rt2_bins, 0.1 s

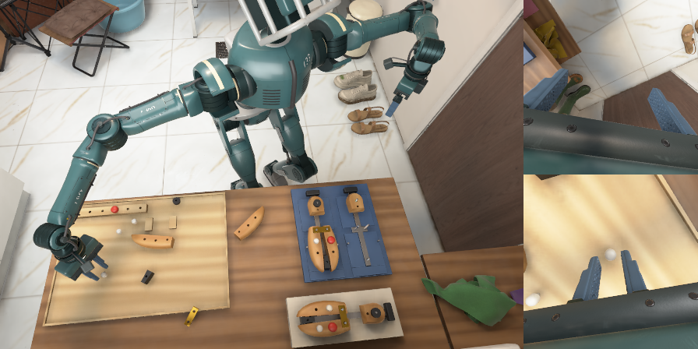R 283 -756 816, 28 2 -96, 57 -81 15, 29. L 317 322 981, -1 0 -100, -39 92 0, 110. Base. Camera 666 -434 1756, -39 25 -89, 51 86 2

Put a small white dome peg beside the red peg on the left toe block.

0 130 128 129 126 142 137 189 128 128 128 128 128 128 0 128 128 128
